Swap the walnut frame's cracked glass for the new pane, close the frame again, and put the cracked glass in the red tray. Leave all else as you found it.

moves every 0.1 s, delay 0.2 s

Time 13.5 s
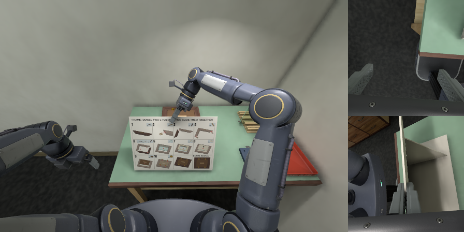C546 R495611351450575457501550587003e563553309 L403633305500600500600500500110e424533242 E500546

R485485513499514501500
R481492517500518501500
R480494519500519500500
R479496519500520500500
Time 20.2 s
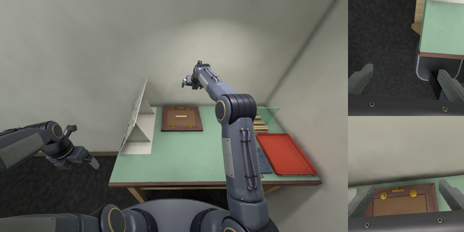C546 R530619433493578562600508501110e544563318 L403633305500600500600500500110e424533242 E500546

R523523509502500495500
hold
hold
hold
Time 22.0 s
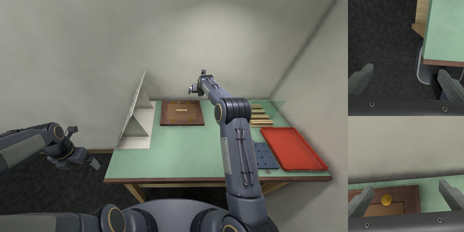C546 R541633438500577564600500500110e546570324 L403635305500600500600500500110e424533243 E500546

R500518499e500523500 L501518499e500522499
R501512499e500519500 L500512499e502519497
hold
hold
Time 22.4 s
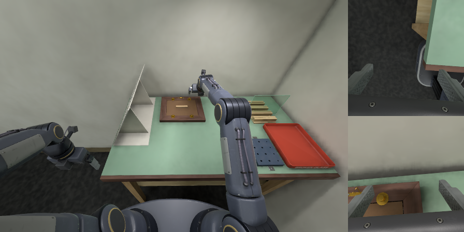C546 R541632438500577564600500500110e546570324 L403634305500600500600500500110e424533243 E500546

hold
L501501499
hold
B500502500
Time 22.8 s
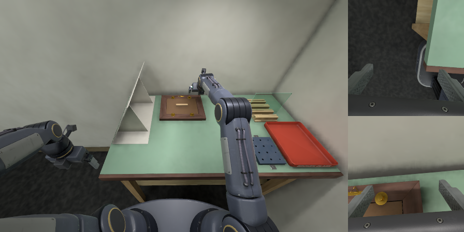C546 R541631438500577564600500500110e546570323 L403633305500600500600500500110e424533242 E500546

B500512500
B500528500
B501543499
B501551499
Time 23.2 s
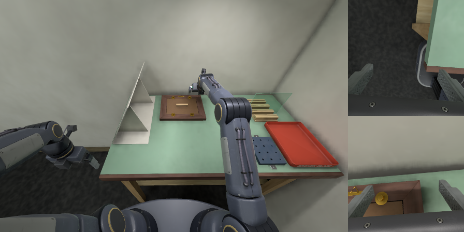C546 R541631438500577564600500500110e545570323 L402633305500600500600500500110e423533242 E500546

B501552499
B501546499
B501532499
B500516500
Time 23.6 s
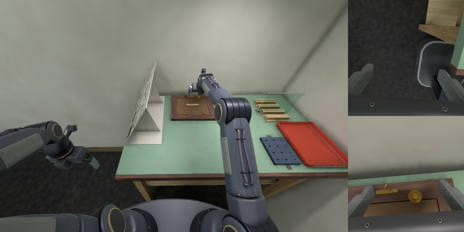C546 R541631438500577564600500500110e546570323 L403633305500600500600500500110e425533242 E500546

L503498499
hold
hold
hold
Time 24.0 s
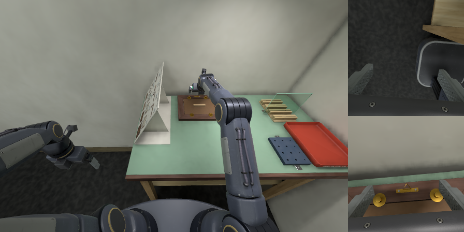C546 R542631438500577564600500500110e547570323 L403633305500600500600500500110e425533242 E500546

hold
hold
hold
R500507507
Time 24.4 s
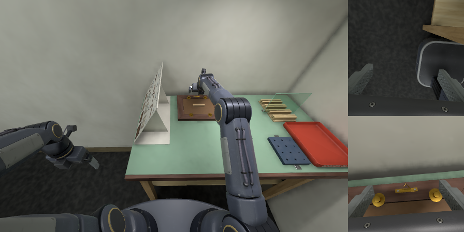C546 R541631438500577564600500500110e546570323 L403633305500600500600500500110e424533242 E500546

R499515513
R500520510500499500500
R500516501
R500510494
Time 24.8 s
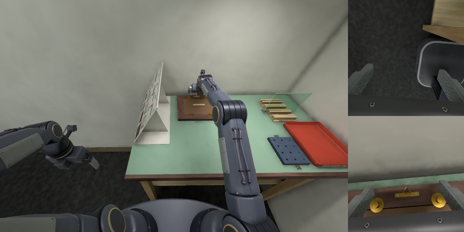C546 R541635441500577564600500500110e546575326 L403633305500600500600500500110e424533242 E500546

R500505490
R501501486
R501500481
R501501475
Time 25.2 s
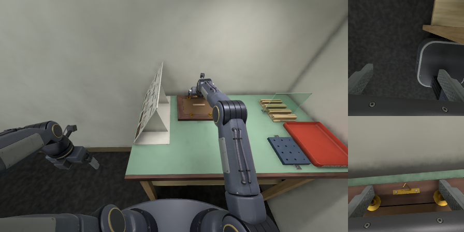C546 R541639439499576565600500501110e546575326 L403633305500600500600500500110e424533242 E500546

R501502470
R501501466
R501501461
R501501457
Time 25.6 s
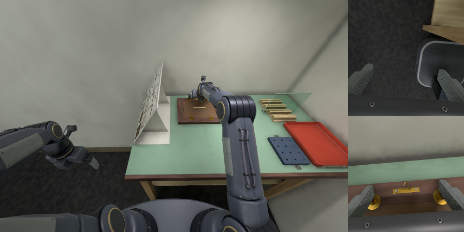C546 R541639430499576565600500501110e546565321 L403633305500600500600500500110e424533242 E500546

R501501453
R501501452
R501501452
R501501451
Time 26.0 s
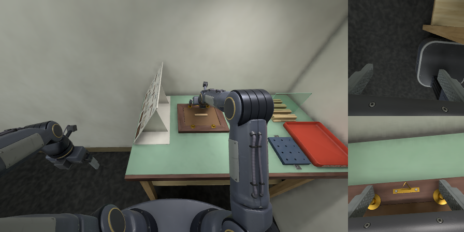C546 R541639413499576565600500501110e546553310 L403633305500600500600500500110e424533242 E500546

R501501451
R502501451
R502501452
R502502454
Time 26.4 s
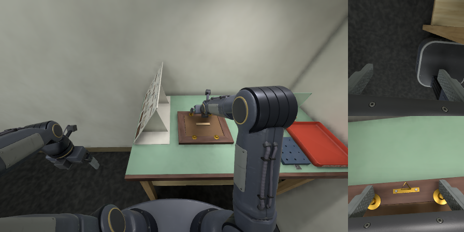C546 R541639394499576565600500501110e545544299 L403633305500600500600500500110e424533242 E500546

R501502457
R501502463
R501502469
R501502475
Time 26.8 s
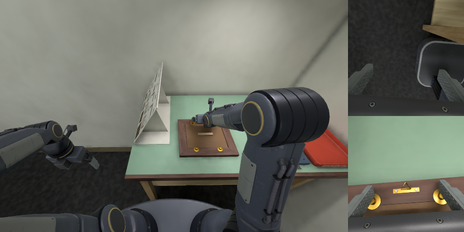C546 R542639377499576565600500501110e544537287 L403633305500600500600500500110e424533243 E500546

R501502478
R501502479
R501502481
R501502487
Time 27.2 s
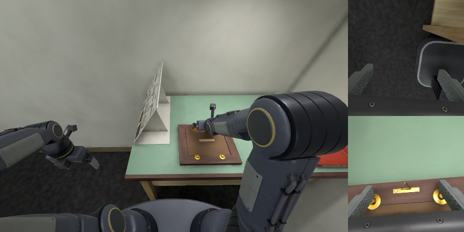C546 R542639368499576565600500501110e543534280 L403633305500600500600500500110e424533243 E500546

hold
hold
hold
R502492499499500500460
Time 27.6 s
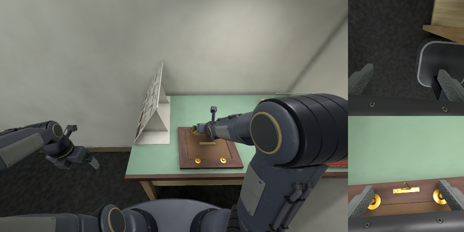C546 R542639364499576565600500501110e542533277 L403633306500600500600500500110e424533243 E500546

R503482499499500500460
R500474498499498499460
R496475495498495498500
R491482491497491497460
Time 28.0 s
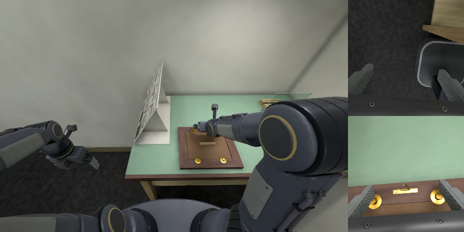C546 R542635364499576564600500502110e544532274 L403633305500600500600500500110e424533243 E500546

R488491487496488495460
R485497484495485494460
R483501483494484494460
R483502483493483494460
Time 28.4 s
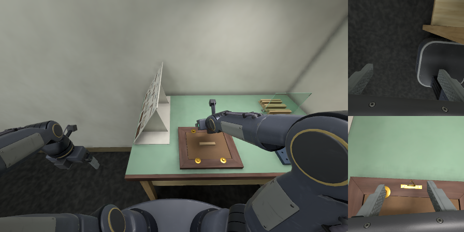C546 R538629360495580560599495516070e550530267 L403633306500600500600500500110e424533243 E500546

R483502482493483494473
R483502482494483494500
R483502482494482494500
R483502482494483494500
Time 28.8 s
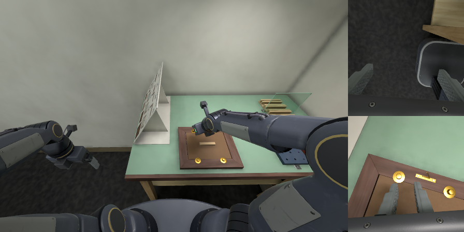C546 R531630353489586550591489539026e555530265 L403633306500600500600500500110e424533243 E500546

R483502482494483494500
R484502482494483494500
R484502482493483494500
R484502482493483493500
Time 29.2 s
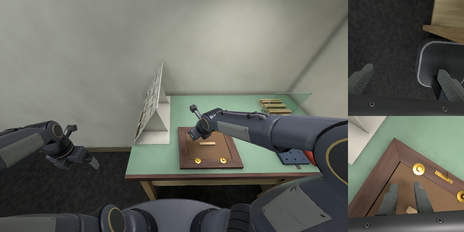C546 R524631346485591540578486561026e558530265 L403633306500600500600500500110e424533243 E500546

R484502482493483493500
R484501482494483494500
R484501482494483494500
R485502481494483494500
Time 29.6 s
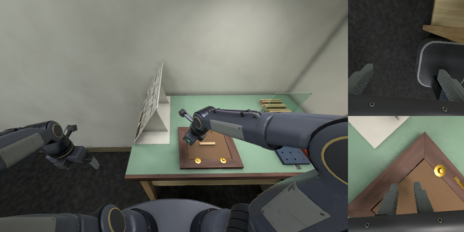C546 R517632339486595527559486580026e557531267 L403633306500600500600500500110e424533243 E500546

R485502481493483494500
R485501482493483494500
R485501483494483494500
R485502482494482494500
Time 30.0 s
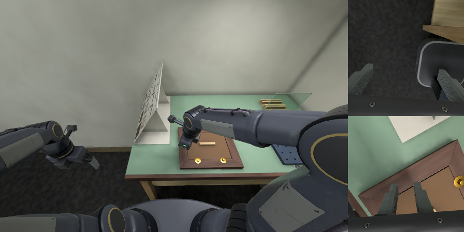C546 R510632332489598516537489592026e555531269 L403633306500600500600500500110e424533243 E500546

R485501482494483494500
R485501482494483494500
R486501483494484494500
R492501489496490496500
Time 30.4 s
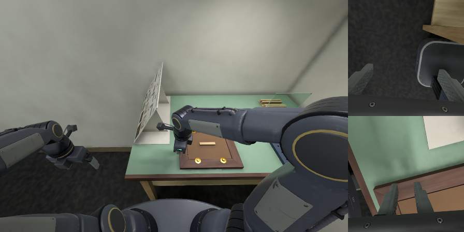C546 R504633325496600505512495599026e550531272 L403633306500600500600500500110e424533243 E500546

R497500495
hold
hold
hold
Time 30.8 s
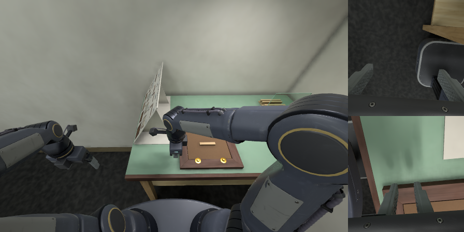C546 R501633321500600500500500600026e547532274 L403633306500600500600500500110e424533243 E500546

B499493500
B498481500
B496466500
B495454501
B493444501
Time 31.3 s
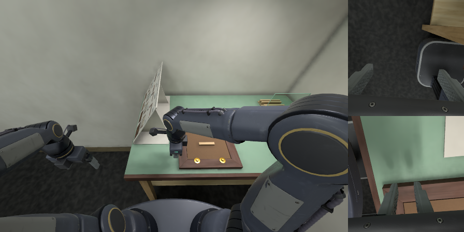C546 R502633321501600500500500600026e548532274 L403633306501600500600499500110e426533243 E500546

B492437501
B492434500
B493435500
B493441500
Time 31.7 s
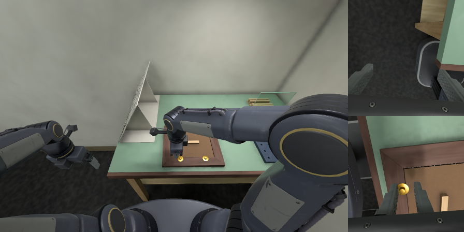C546 R501633321500600500500500600026e547532274 L403633305500600500600500500110e425533242 E500546

B494447501
B495458501
B497470500
B498485500
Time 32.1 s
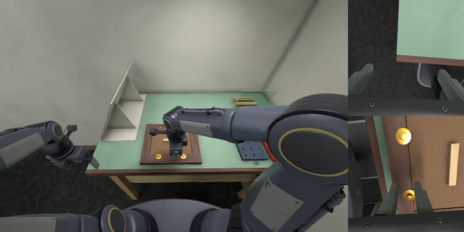C546 R501633321500600500500500600026e546532274 L402633306500600500600500500110e424533243 E500546

hold
hold
hold
hold
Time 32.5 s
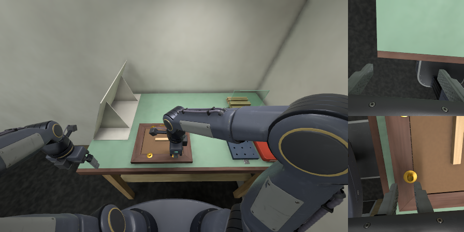C546 R501633321500600500500500600026e546532274 L402633306500600500600500500110e424533243 E500546

R502499500500499500496 L515499502503507498460
L527500504505514495460
L534501505506517494460
R501500499 L534501506507517494460
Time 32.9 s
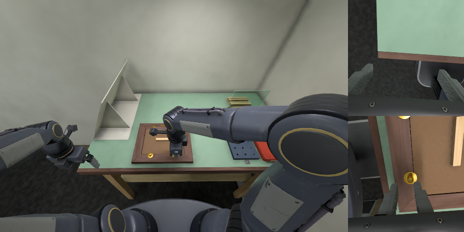C546 R501633321500600500500500600026e547532274 L404633306501600501600499497110e425533242 E500546

L535500506507518493460
L535500505507518493460
L535500505507518493460
L534500505506517494460
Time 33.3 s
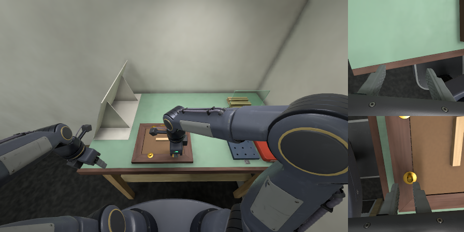C546 R501633321500600500499500600022e547532274 L418634309511599509596492472060e425533239 E500546

L534500505506517494469
L534501505506517493500
L534500504507517493500
L534500504507517493500
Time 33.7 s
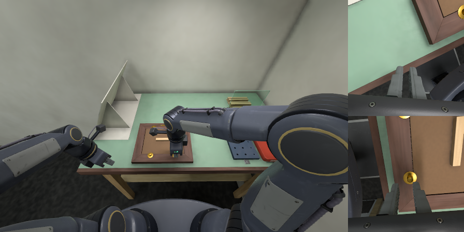C546 R501633321500600500499500600022e547532274 L432634311522597513585487449003e424533239 E500546

L534500504507517494500
L535500504507518493500
L534499504506518493500
L534499504506517493500
